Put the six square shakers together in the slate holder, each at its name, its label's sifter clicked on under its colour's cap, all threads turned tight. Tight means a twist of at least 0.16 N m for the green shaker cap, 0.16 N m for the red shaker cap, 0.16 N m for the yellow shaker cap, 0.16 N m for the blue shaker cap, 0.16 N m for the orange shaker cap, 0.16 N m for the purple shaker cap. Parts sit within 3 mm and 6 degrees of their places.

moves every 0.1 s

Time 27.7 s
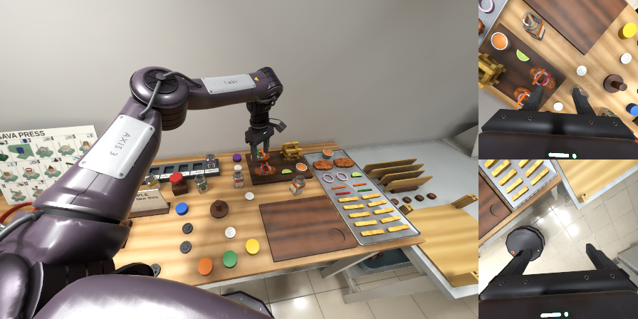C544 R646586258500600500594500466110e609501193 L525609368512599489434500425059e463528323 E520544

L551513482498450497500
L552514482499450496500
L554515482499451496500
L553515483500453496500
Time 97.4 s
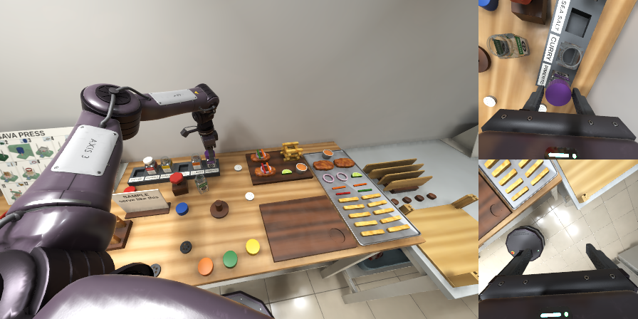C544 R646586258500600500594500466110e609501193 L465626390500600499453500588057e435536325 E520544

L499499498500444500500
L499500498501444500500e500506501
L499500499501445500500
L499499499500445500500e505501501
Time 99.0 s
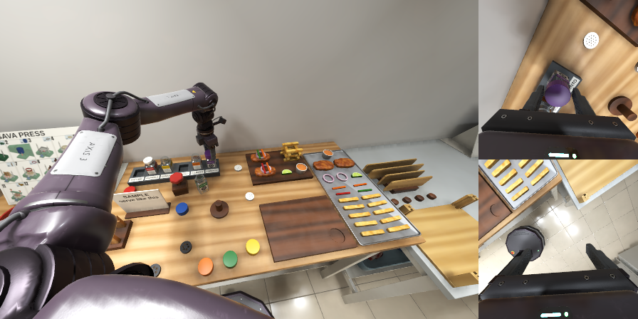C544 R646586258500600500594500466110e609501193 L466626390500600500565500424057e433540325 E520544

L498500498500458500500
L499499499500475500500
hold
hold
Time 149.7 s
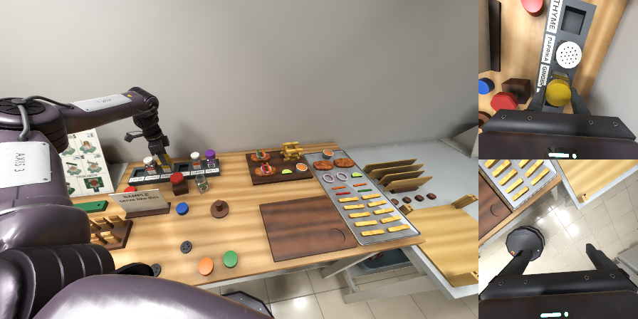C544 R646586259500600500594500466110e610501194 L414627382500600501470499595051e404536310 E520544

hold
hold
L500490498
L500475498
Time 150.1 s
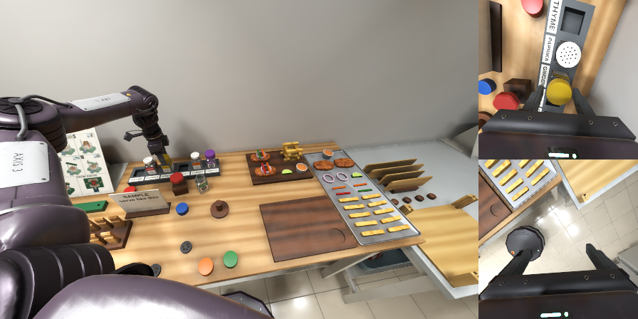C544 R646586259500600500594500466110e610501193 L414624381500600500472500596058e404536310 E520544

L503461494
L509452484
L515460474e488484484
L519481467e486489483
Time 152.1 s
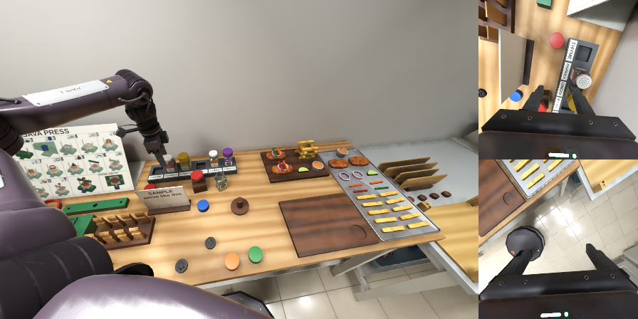C544 R646586259500600500594500466110e612501194 L423610366499600500471499596058e396531300 E520544

B475546500
B473550501
B470553501
B469556500
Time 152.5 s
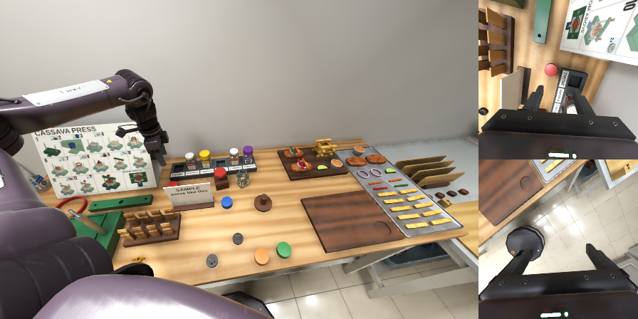C544 R646586259500600500594500466110e613501194 L423610366500600500471500596058e397530300 E520544

B468558500
B467561500
B466562501
B465563501
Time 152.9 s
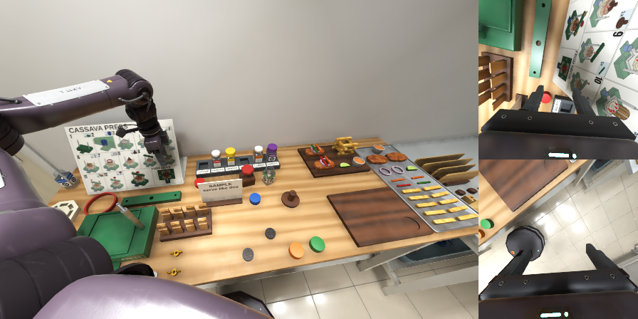C544 R646586259500600500594500466110e614501194 L423610366500600500471499596058e398530300 E520544

B465562501
B466562500
B466562500
B466561500
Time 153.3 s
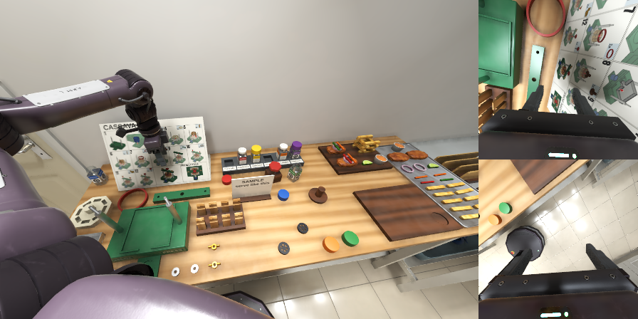C544 R646586259500600500594500466110e614501195 L424610367500600500471500596058e398530300 E520544

B468558501
B469556501
B471554500
L501499499 B472550500
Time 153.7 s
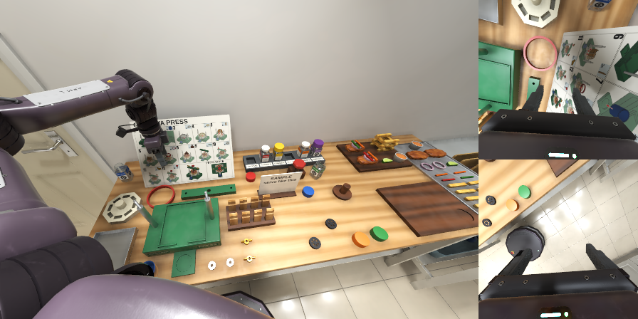C544 R647586259500600500594500466110e613501195 L424610367500600500471500596058e398530300 E520544

B474546500
B477542501
B480538500
B482533500
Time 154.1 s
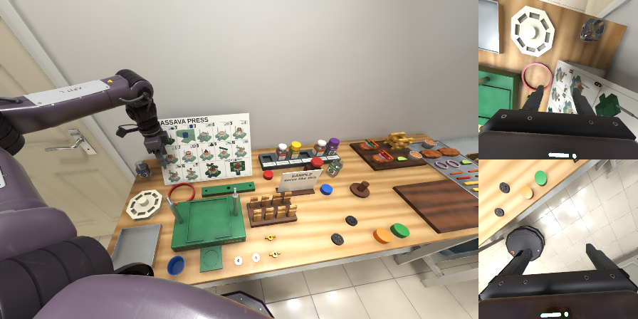C544 R647586259500600500594500466110e613501195 L424610367500600500472500596058e397530300 E520544

B484528500
B487523501
B491517500
B494511500
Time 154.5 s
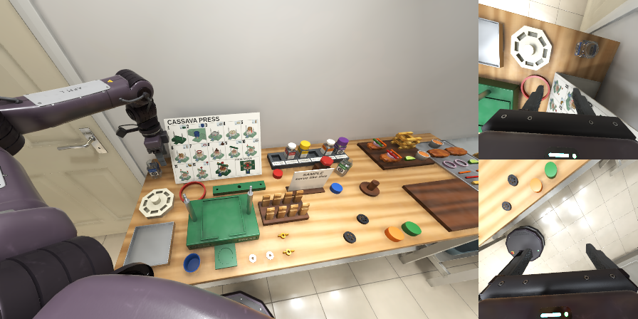C544 R647585259500600500594500466110e612501194 L424610367500600500471500596058e396530300 E520544

B497505500
hold
hold
hold
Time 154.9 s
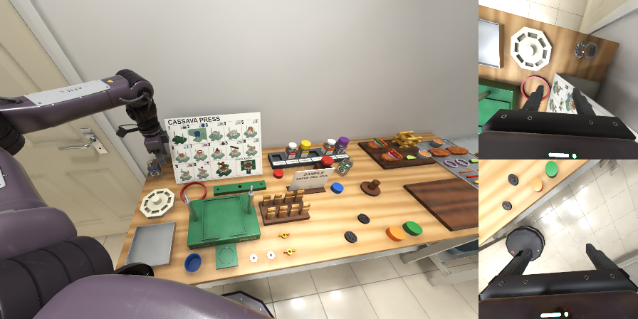C544 R646586259500600500594500466110e610501194 L423610367500600500472500596058e394530300 E520544

hold
hold
hold
hold
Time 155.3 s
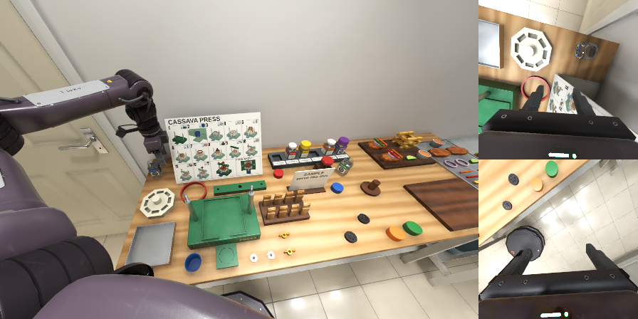C544 R646586259500600500594500466110e610501194 L424610367500600500471500596058e395531300 E520544

hold
L492497503500489500500
L483495507500476500500
L477498510500464500500e505498505
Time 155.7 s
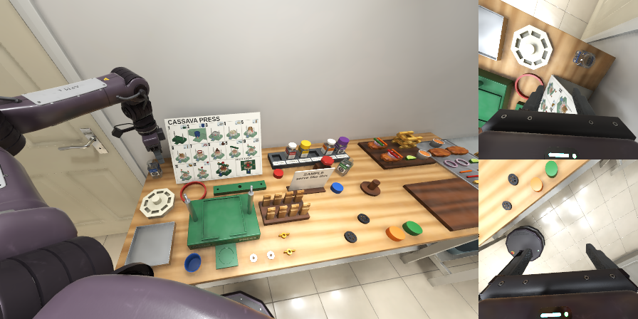C544 R646586259500600500594500466110e610501194 L419609369500600500449500586058e394531300 E520544

L473503512500456500500e506499506
L472505513500453500500e506502507
L473507512500452500500e506505508
L474510512501453500500e506507509
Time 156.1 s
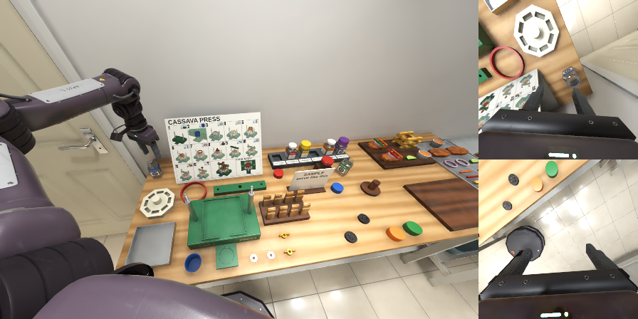C544 R646586259500600500594500466110e610501194 L407612375500600500405500531058e397532302 E520544

L476513510501455500500e507507510
L481516508500462500500
L486518506500470501500
L492517504501482501500
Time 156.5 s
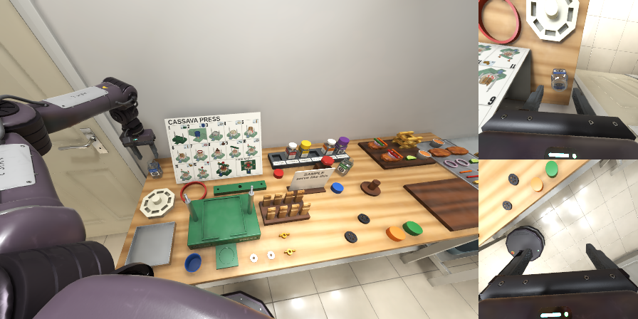C544 R646586259500600500594500466110e610501194 L399620378500600499402500479058e399535306 E520544

L496514500501492500500
L498507499
hold
L501499499
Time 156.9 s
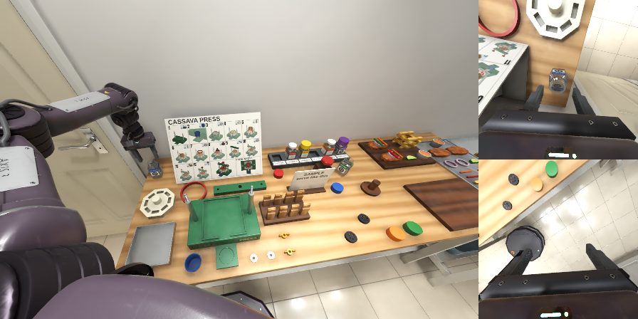C544 R646586259500600500594500466110e610501194 L398623379500600500403500475058e399537306 E520544

hold
hold
hold
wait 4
L501510499
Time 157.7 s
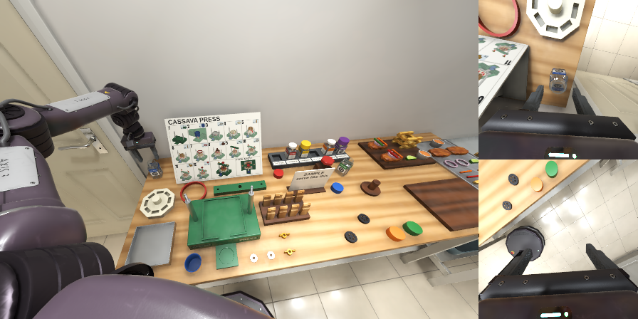C544 R646586259500600500594500466110e610501194 L398623379500600500403500475058e399537306 E520544

L501522498
L500528498
L499527498
L500521499
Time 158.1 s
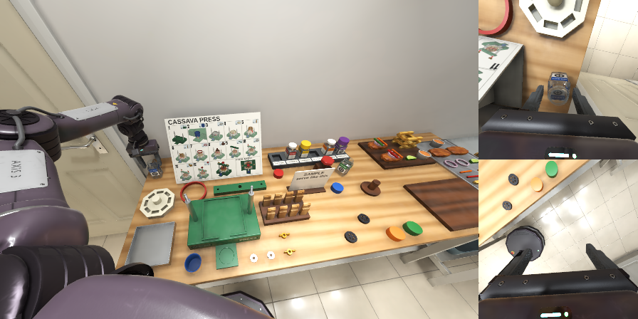C544 R646586259500600500594500466110e610501194 L399634379500600500403500475058e400541308 E520544

L500513499
L500505498
hold
hold
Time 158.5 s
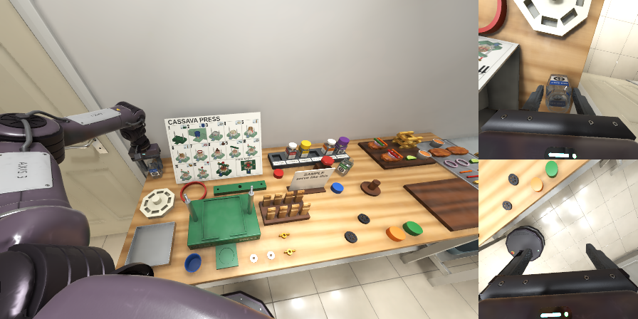C544 R646586259500600500594500466110e610501194 L399638378500600500403500475058e400542308 E520544

hold
L500499499500500500482
hold
hold
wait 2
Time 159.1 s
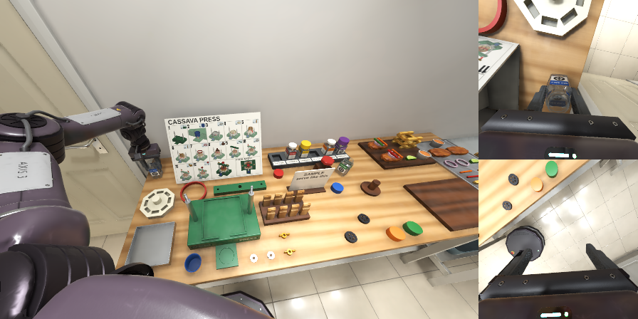C544 R646586259500600500594500466110e610501194 L399638379500600500403500475044e400542308 E520544

hold
L500497499
L501484499500500500495
L502469499
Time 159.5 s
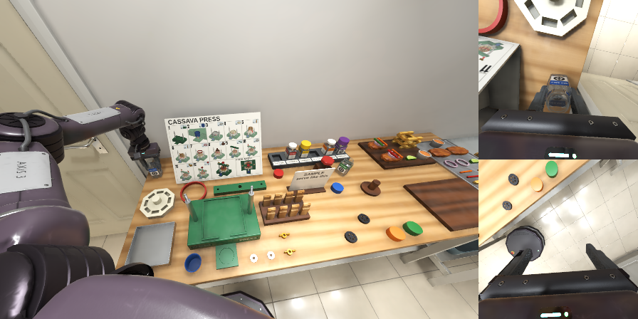C544 R646586259500600500594500466110e610501194 L399635379500600500403500475044e400541308 E520544

L507455497
L513446494
L524446491e500479495
L535452488e504471495
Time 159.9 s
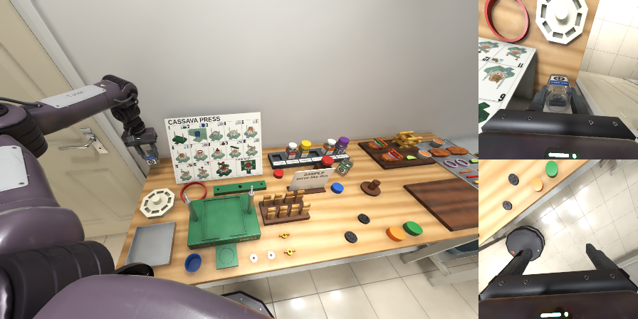C544 R646586259500600500594500466110e610501194 L405614377500600501403500475043e398534304 E520544

L546463484e507470497
L554475482e507478498
L558486481e509485502
L559492481
